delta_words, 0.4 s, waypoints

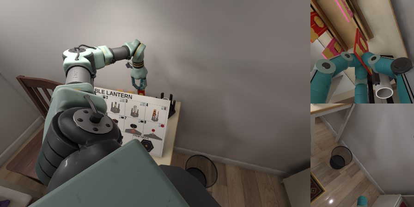R 441 297 -69, -21 52 83, 97 -2 26, 142, tips 0 -82 147, 71 41 147, -71 41 147. L -89 559 649, 0 100 0, 19 0 98, 0, tips 0 8 146, 5 -5 145, -5 -5 144. Base. Head 52 47. Camera 715, 0 73 68, 100 0 0

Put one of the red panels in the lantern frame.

R right 0 tipaway 0 L right 42 up 71 near 19 ccw 19 open 40t500470478i468520467m532520468 B500500500
